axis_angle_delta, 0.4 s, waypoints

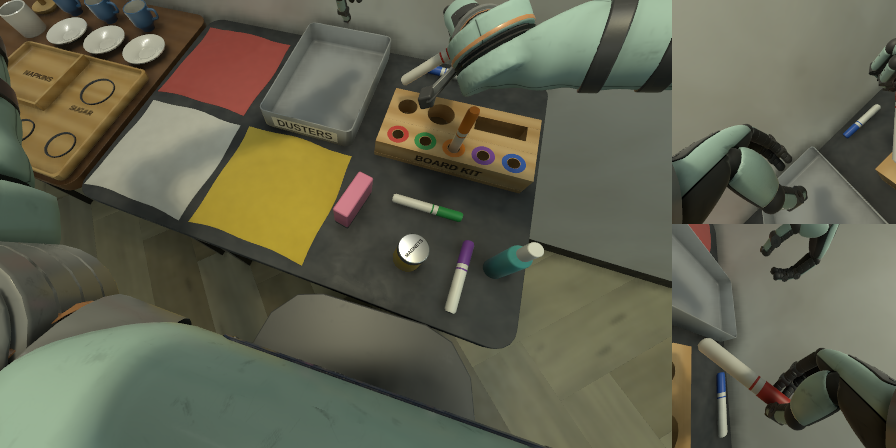R 629 -30 169, 55 -24 -80, 78 50 39, 14, tips 12 26 104, 18 52 105, 3 54 105. L 638 158 202, 13 -12 -98, -98 11 -14, 30, tips 13 -18 104, 17 -61 105, 3 -61 105. Base. Head 17 57. Camera 156 21 483, 34 16 -93, 29 -96 -6

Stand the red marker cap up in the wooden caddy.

right position: -3.5 2.1 1.6; rotation: -0.58 -0.54 0.62 26.2; gripper: 0.0; thumb: 0.2 1.3 -0.4; index: 0.0 -0.9 -0.3; middle: 0.0 -0.3 -0.1
left gripper: 3.0; thumb: 0.0 0.0 0.0; index: 0.0 0.0 0.0; middle: 0.0 0.0 0.0
base: 0.0 0.0 0.0
